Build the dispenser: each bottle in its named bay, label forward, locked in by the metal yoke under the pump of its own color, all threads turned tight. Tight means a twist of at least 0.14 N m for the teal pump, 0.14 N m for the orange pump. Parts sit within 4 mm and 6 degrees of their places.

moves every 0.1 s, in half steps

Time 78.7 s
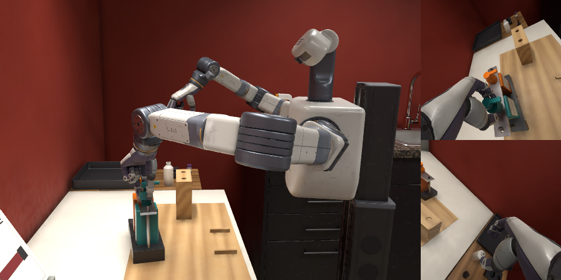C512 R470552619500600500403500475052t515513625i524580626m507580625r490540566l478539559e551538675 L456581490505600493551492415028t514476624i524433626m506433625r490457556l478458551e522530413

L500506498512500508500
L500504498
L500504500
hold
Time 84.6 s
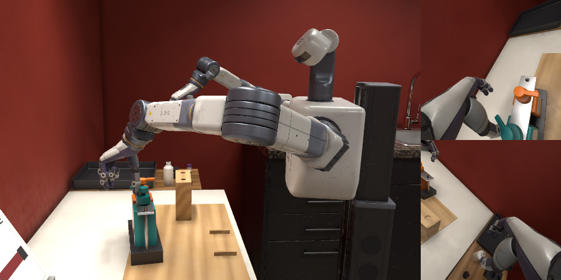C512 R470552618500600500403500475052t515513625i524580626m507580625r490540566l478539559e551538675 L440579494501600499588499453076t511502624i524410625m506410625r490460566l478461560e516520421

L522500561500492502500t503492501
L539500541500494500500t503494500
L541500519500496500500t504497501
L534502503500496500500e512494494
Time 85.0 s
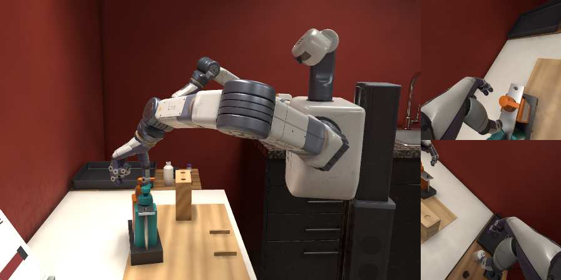C512 R470552619500600500403500475052t515513625i524580626m507580625r490540566l478539559e551538675 L445579502500600499590499456067t513492624i524410625m506410625r490460566l478461560e514518424

L526500497t503502500e514494492
L516494498500498500500t502503500
L506480500t502504500
L500472500t500504500
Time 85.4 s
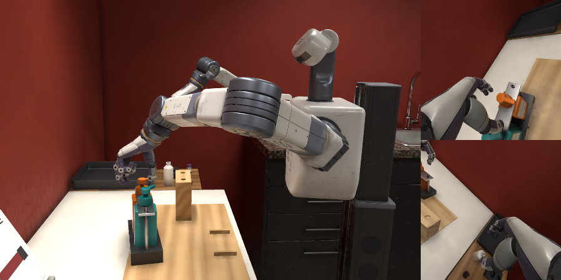C512 R470552619500600500403500475052t515513625i524580626m507580625r490540566l478539559e551538675 L449577502500600499591500458069t517494625i524410625m506410625r490460566l478461560e516517423

L500470496
L511478480t499502500
L529488457t499501500
L538498443
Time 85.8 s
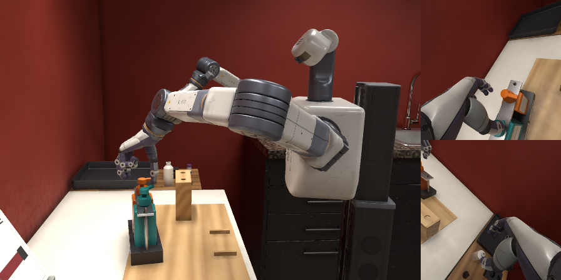C512 R470553619500600500403500475052t515513625i524580626m507580625r490540566l478539559e551538675 L452573497500600499591500458071t516497625i524410625m506410625r490460566l478461560e519517419

L539502445
L527502459
hold
hold
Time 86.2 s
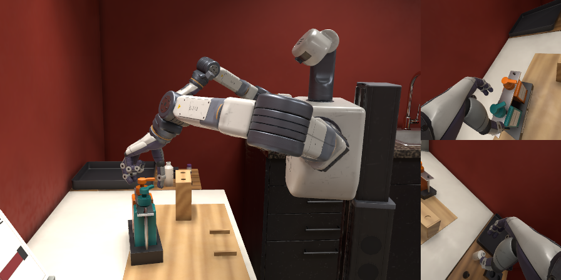C512 R470552618500600500403500475052t515513625i524580626m507580625r490540566l478539559e551538675 L456573490500600499591500458071t515497625i524410625m506410625r490460566l478461560e527523412

hold
hold
L500504496t500496500i500505500m500505500
L498510492
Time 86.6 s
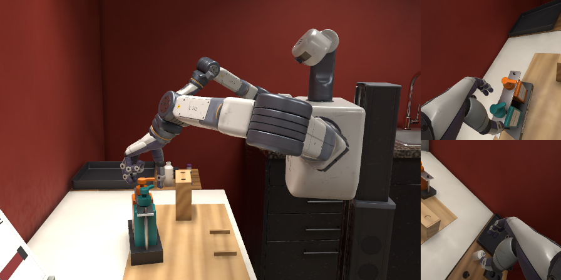C512 R470552619500600500403500475052t515513625i524580626m507580625r490540566l478539559e551538675 L456573490500600499591499458070t515496625i524411625m506411625r490460566l478461560e527522413

L498520488i500505500m500505500
L496528486t499496500i500505500m500505500
L498532490502500500500t499496500i500505500m500505500e502524492
L498530494i500505500m500505500
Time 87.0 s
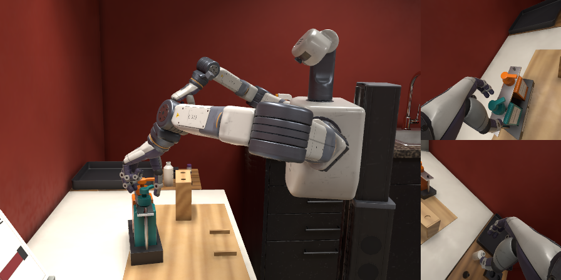C512 R470552619500600500403500475052t515513625i524580626m507580625r490540566l478539559e551538675 L456578488500600499591499458058t515491625i524418625m506418625r490460566l478461560e527525411

L500530498t500496500i500505500m500505500
L500528500t500496500i500505500m500505500
L500524500t500496500i500505500m500505500
L500516500t500496500i500505500m500505500
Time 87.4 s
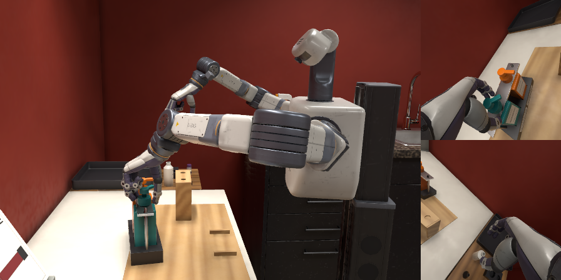C512 R470552619500600500403500475052t515513625i524580626m507580625r490540566l478539559e551538675 L456584488500600500591500458046t515486625i524425625m506425625r490460566l478461560e527528411

L500508500t500496500i500505500m500505500
Lt500495500i500505500m500505500
Lt500495500i500505500m500505500
Lt500495500i500505500m500504500
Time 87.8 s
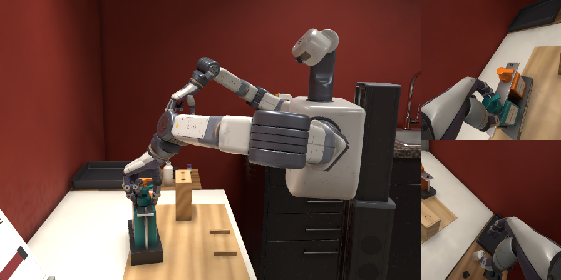C512 R470552619500600500403500475052t515513625i524580626m507580625r490540566l478539559e551538675 L456584488500600500591500458035t515481625i524431625m506431625r490460566l478461560e527528411

L500500500t500495500i500505500m500505500
Lt500495500i500505500m500499500
Lt500498500i500501500m500501500
Lt501487497i499505498m500505498r500500498l501500498
L500500500500506500500t502478494i498510497m500511497r500500497
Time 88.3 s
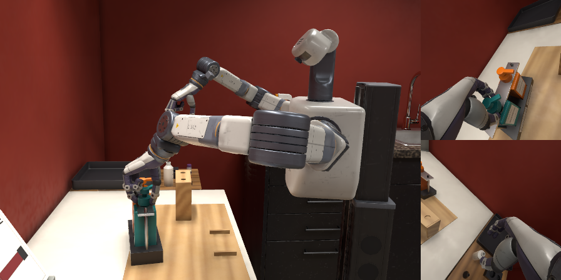C512 R470552619500600500403500475052t515513625i524580626m507580625r490540566l478539559e551538675 L456584488500600500591500458029t515477625i524433625m506433625r490460565l479461559e527528411

L500500500500514500500t501481495i499510497m500509497l501500497
L500500500500528500500t501479494i499512497m500510496r500500497l501500497
L500500500500540500500r500500497
L500500500500552500500r500500497l501500498
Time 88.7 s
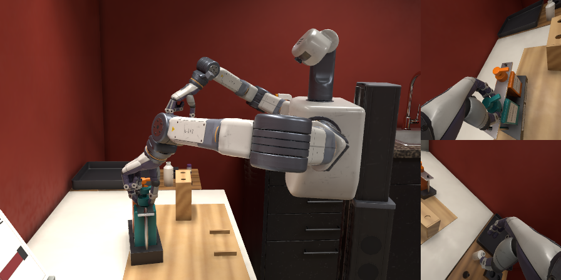C512 R470552619500600500403500475052t515513625i524580626m507580625r490540566l478539559e551538675 L456584488500600500580500441028t515476624i524433625m506433625r490460561l479461556e528530410

L500500500500558500500r500500497l500500498
L500500500500560500500
L500500500500560500500t501478493m499510496r500499497l500500498e486504506
L500500500500560500500
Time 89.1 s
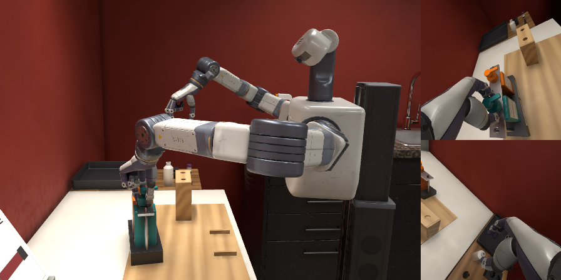C512 R470552619500600500403500475052t515513625i524580626m507580625r490540566l478539559e551538675 L456585488500600500552500415027t517476624i524433625m506433625r490460558l479461553e526532410

L500500500500560500500t501475492i498514496m499512496l500499498
L500500500500560500500t500472491i498516495m500513495r499499498
L502500500500560500500t499471490
L502500500500558500500i498517494r500499499l500499499e465502523
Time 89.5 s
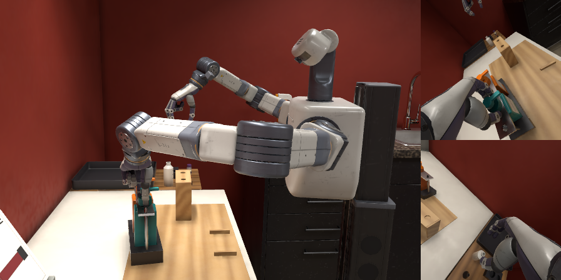C512 R470552619500600500403500475052t515513625i524580626m507580625r490540566l478539559e551538675 L456585488500600500516500401027t520476624i524433626m506435625r490459556l479460552e521533413

L502500500500552500500t496471490r500498499
L502500500500540500500l500499499
L502500498500528500500
L502500498t493471490m500510496l500499500
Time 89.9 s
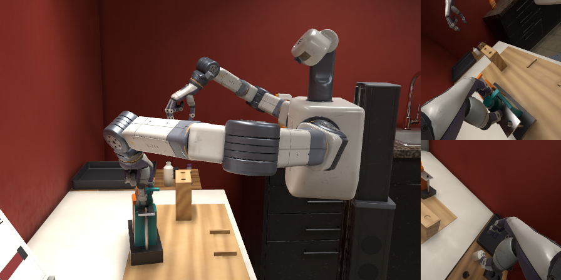C512 R470553619500600500403500475052t515513625i524580626m507580625r490540566l478539559e551538675 L455585488500600500492500400026t522475624i523432625m506436624r490457556l478459551e516533417

hold
Lt490472490m500509496
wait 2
Lt495486496i499509497m500505498
L502498500t501500500i500501500m501500500
L502496500t500502500i500498500m500498500
L502494500t500504500i500496500m500496500
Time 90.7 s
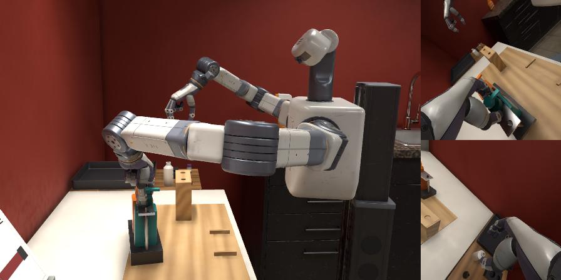C512 R470552619500600500403500475052t515513625i524580626m507580625r490540566l478539559e551538675 L456584488500600500491500400029t523477624i523430626m506435625r490457556l478458551e516533417

L502484498t497509500i500490500m500487500r500501502l500501501
L500470498500498500500t495509500i500490500m500486500r500503503l501502505
L498436500500488500500t495505500i500495500m501490501r500501505l500501503e512474498
L498406500500474500500t496501500m501497501r500501503l501501506e516462498
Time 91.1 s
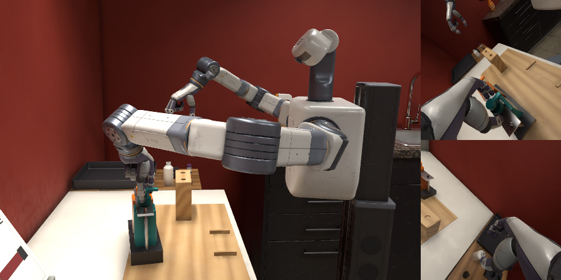C512 R470552619500600500403500475052t515513625i524580626m507580625r490540566l478539559e551538675 L456581488501600500492500400048t519485624i523421626m506422625r490459558l478460554e516531417

L500386500500462500500t497499500r500499505l501501504e526458493
L502386500500456500500m500501500r500501505e528464491
L502412500500462500500r500501505l500500502e524470493
L500442500500472500500r500500502l500500501
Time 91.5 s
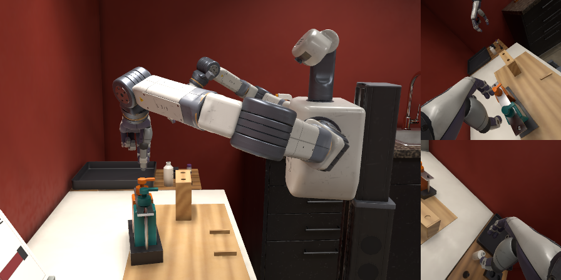C512 R470552619500600500403500475052t515513625i524580626m507580625r490540566l478539559e551538675 L456558488500600500519500402048t515485624i523421625m506421625r490460565l479461558e521524416

L500474500r500500501l500500501
L500490500500494500500
hold
hold
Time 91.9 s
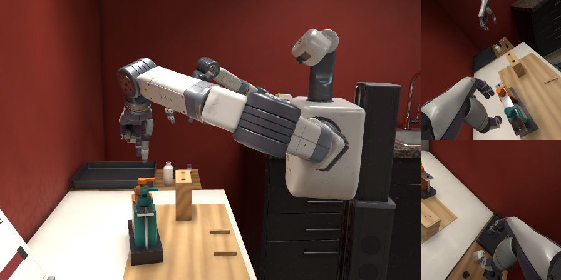C512 R470552619500600500403500475052t515513625i524580626m507580625r490540566l478539559e551538675 L456555488500600500526500403048t515485624i523421625m506422625r490460566l478461559e522523415

hold
hold
hold
hold
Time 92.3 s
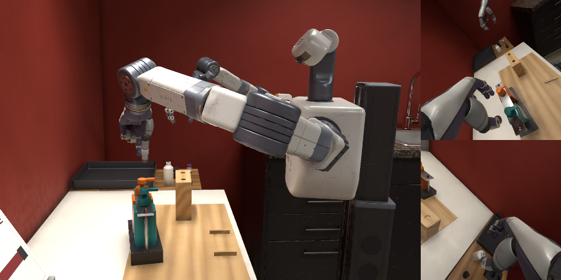C512 R470552619500600500403500475052t515513625i524580626m507580625r490540566l478539559e551538675 L456555488500600500526500403048t515485624i523421625m506422625r490460566l478461559e522523415

hold
hold
hold
hold
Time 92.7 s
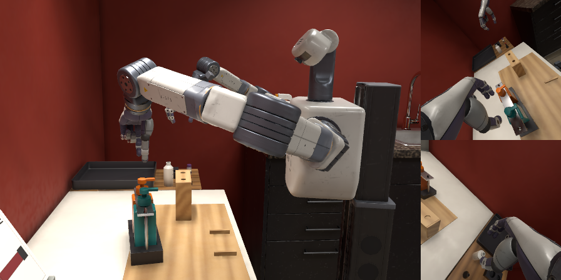C512 R470552619500600500403500475052t515513625i524580626m507580625r490540566l478539559e551538675 L456555488500600500526500403048t515485624i523421625m506422625r490460566l478461559e522523415

done
